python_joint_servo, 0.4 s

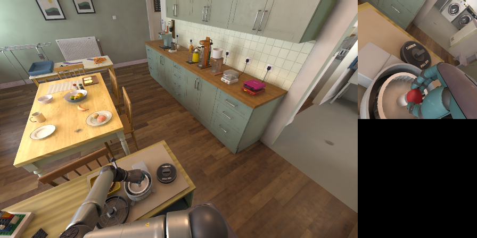R joints -66 93 -62 81 -134 -60 -82, 511 130 895, 0 0 -100, -4 -100 0, 21, tips 16 28 124, 24 63 125, 6 64 125, -10 42 56, -22 41 51. Torso joints 871. Base. Camera 16 115 1765, 66 -38 -65, -49 -87 0
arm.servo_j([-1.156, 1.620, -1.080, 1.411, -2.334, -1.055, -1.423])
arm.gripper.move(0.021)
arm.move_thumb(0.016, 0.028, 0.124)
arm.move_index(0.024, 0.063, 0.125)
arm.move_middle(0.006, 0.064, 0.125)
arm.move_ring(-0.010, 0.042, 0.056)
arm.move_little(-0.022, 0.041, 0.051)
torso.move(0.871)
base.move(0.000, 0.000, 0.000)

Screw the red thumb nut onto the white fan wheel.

arm.servo_j([-1.149, 1.641, -1.069, 1.396, -2.327, -1.044, -1.412])
arm.gripper.move(0.006)
arm.move_thumb(0.018, 0.051, 0.116)
arm.move_index(0.021, 0.050, 0.121)
arm.move_middle(0.006, 0.053, 0.120)
arm.move_ring(-0.010, 0.043, 0.056)
arm.move_little(-0.021, 0.041, 0.052)
